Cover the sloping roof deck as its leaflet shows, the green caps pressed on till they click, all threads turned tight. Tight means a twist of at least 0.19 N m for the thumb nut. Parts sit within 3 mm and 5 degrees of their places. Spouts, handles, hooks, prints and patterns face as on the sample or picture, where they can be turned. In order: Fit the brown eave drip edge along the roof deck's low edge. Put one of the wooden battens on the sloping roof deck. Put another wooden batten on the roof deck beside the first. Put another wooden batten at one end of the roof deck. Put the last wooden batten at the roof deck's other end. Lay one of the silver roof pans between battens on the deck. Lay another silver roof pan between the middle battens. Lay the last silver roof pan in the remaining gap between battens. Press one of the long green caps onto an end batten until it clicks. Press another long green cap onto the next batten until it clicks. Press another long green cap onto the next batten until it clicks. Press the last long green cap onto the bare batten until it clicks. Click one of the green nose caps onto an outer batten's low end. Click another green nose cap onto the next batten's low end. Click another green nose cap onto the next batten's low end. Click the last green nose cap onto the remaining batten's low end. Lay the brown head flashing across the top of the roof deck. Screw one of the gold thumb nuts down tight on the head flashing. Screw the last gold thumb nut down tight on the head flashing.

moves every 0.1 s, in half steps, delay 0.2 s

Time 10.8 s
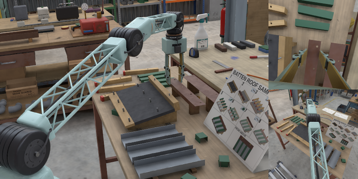C522 R546679716500600500597500526056e484595616

R495420496502500499500
R488404493503500498500
R474408486501498497500
R459424481
R448446479496494501500
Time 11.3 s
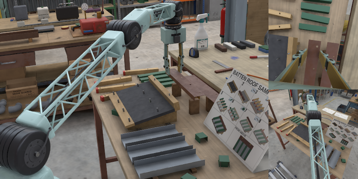C522 R544660715501600503596498526056e481581613

R443462475495486503500
R434484472494476506500
R420496466495472508500
R407502460494470506500
R402506456494472506500
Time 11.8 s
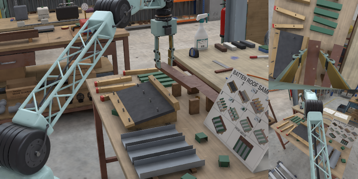C522 R530652709499600501592501539056e473562607

R398508457493474507500
R398508457493476507500
R399508458492476505500
R398508457493474504500
R399508458494474506500
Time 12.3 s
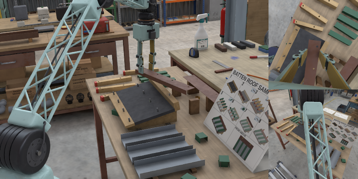C522 R501655697495600497578506562056e455536597

R398508457494474506500
R399510458492474505500
R398510457492474505500
R399510458492476505500
R399508458493476504500
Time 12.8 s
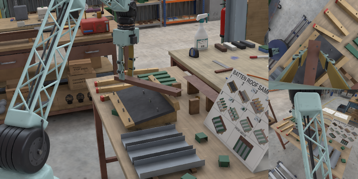C522 R474658686493600493560510579056e441524591

R399510458492474503500
R399510458492474503500
R399510458493476504500
R399508458493476504500
R399508458492474503500
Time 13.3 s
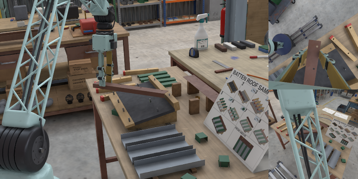C522 R447661674494599487540514591056e427516587

R397510460492474503500
R397510460492474503500
R399510458492476503500
R398510457492476503500
R399510458492474503500
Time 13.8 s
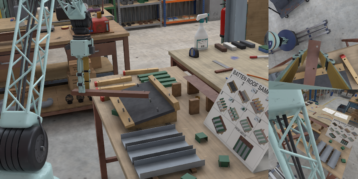C522 R420664663496598482517519597056e412511584

R397510460492474503500
R397512460494476502500
R399510458494474502500
R400510460494474502500
R409512464492474503500
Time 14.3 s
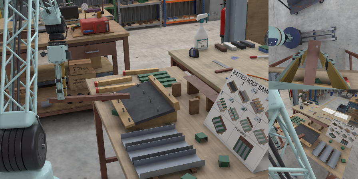C522 R393667651501597477493523597056e396508581

R424518471494474502500
R440534477494480502500
R446558480
R459576484
R477574494
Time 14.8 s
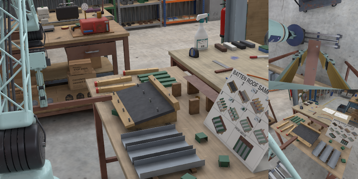C522 R373675643506596473474528593056e383511583

R492558498
R498540501503500501500
R500522500
R500508500
hold
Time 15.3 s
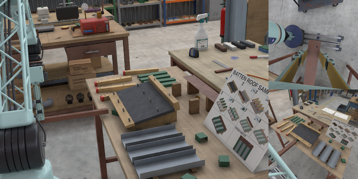C522 R370689642505596473474528593056e380517590

hold
R507518503
R516534506501502497500
R533532510
R546514513
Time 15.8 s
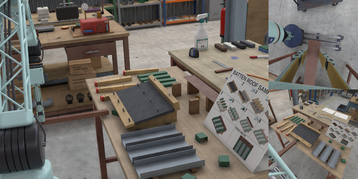C522 R372693643505596473475528593056e380519593

R555502514503500498500
R556498516
R556498516
R556500516
R558500515
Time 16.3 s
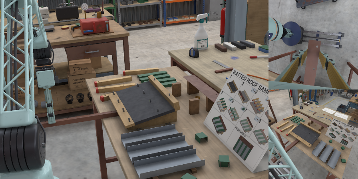C522 R385694646505596474475527593056e389521595

R558498515
R556498513
R555500514
R556500516
R556500516
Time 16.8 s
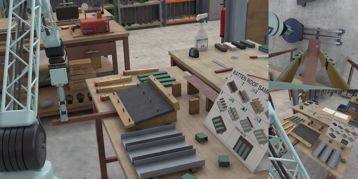C522 R400694650505596474475527593056e398522597

R556500513
R556502513
R555502514
R556502516
R556500516
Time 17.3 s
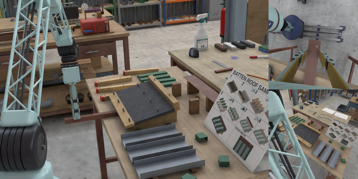C522 R415695654505596473475527593056e406524599

R555500514
R555500514
R558500515
R558500515
R556500516
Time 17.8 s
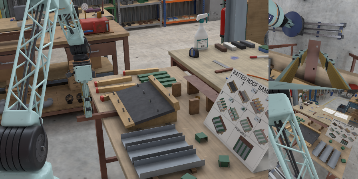C522 R428695658505596474475527593056e413526601

R556500516
R558500515
R555498514
R555500514
R553500516
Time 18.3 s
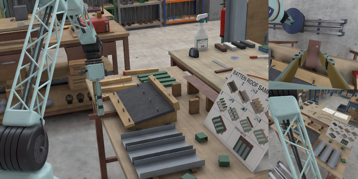C522 R445695662505596473475527593056e424530603

R546500513
R522498507
R488498500501498497500
R452500493
R429500489
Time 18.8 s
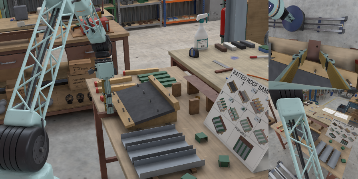C522 R453695665505596474475527593056e428532604

R427498498
R441498512
R465500535
R487500549
R517500544
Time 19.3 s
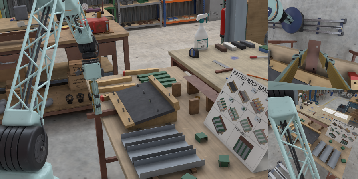C522 R437695667507596474475527593056e418532605

R543500529
R557502518
R556500513
R549498513
R541500512
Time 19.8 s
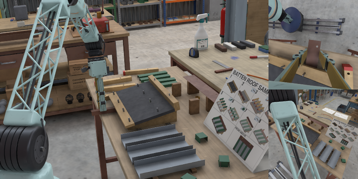C522 R446695674505596473475527593056e423537609

R524500508501500497500
hold
hold
hold
R482500495
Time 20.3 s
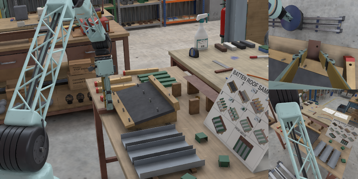C522 R453695676505596473475527593056e428539609

R461500487
R433498482
R411496477
R396498472
R392498470
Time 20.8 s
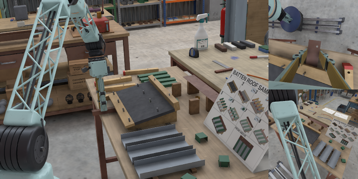C522 R442695673506596474475527593056e424536608

R392498470
R392498470
R390498471
R392500473
R390498471
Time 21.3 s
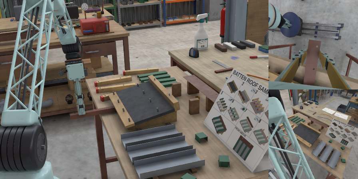C522 R414695665507596474475527593056e406530605

R392498470
R392498470
R393498472
R403496475
R419492479
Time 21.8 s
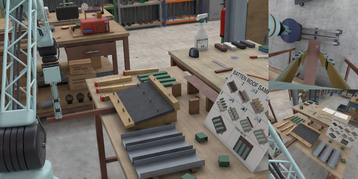C522 R382695657507596474475527593056e386526600

R451468487
R478442495
R503414505
R518408510500502500500
R530428514502510499500
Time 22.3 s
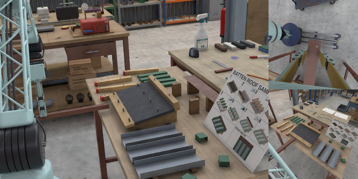C522 R371684654506597474475526593056e381519593

R537460516504518499500
R544484519506526501500
R547490522507532500500
R555494526511534498500
R562496529512532497500
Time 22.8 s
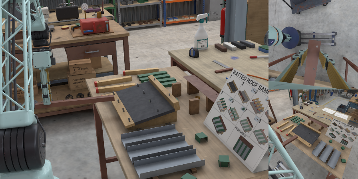C522 R379673658501597477489523597056e387514588

R565496530512532497500
R565496530512534497500
R564496528511534495500
R564496528510534493500
R562498529510534493500
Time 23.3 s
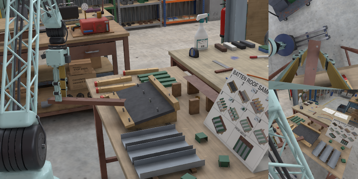C522 R396672665495599487521514597056e399512586

R565498530510534493500
R565496530512534492500
R565494530511534491500
R564496528508532490500
R565496530508532490500
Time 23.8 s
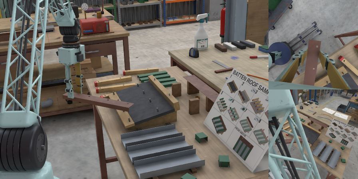C522 R414671674497600498554504584056e409512585

R563496531508534490500
R564496528508534490500
R564498528507534488500
R564496528507534488500
R565496530507534488500
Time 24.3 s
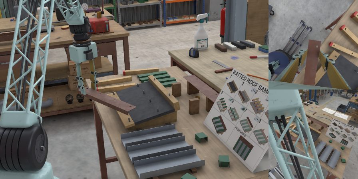C522 R431671681503600504577495564056e415513586

R564496528507534488500
R558496527506532487500
R553498523503532486500
R547508522502530489500
R541518519502524489500
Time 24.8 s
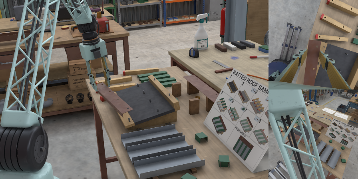C522 R447670688513599506592486536056e419517590

R536532515
R529546512
R519544507
R507530503500500500500
R502512499
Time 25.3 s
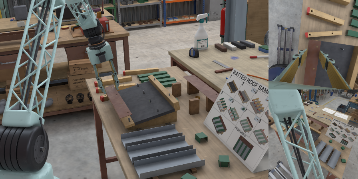C522 R456679692518598505595482526056e423523596

hold
hold
hold
R500506500497502499500
R501512502496502501500
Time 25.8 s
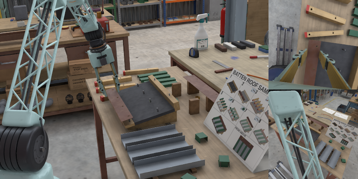C522 R456681692518598505595481526056e423524597

R501516502
R503516501498500501500
R504518499
R504518499
R502512499
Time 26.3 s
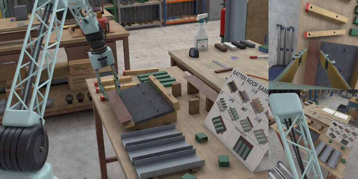C522 R457685692517598504595482525056e424527599

hold
hold
hold
R500500500500500500511
hold
hold
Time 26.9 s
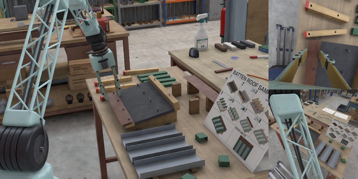C522 R457686692517598504595482525056e424527600

hold
R498488501
R497468502
R500458507498504501476
R506468513498508501500
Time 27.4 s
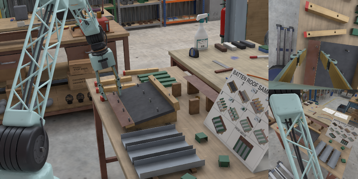C522 R457683693517598504595482525068e424526599

R511486517497514502500
R514494517497522502500
R518498524495528503500
R522498531495532503500
R526496536495534503500
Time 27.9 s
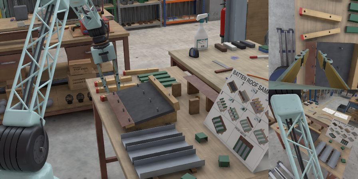C522 R460678697515599499598485510043e426529602

R527498537495534503500
R528498536498534504500
R528500536498536504500
R528498536498536504500
R527500537499534506500
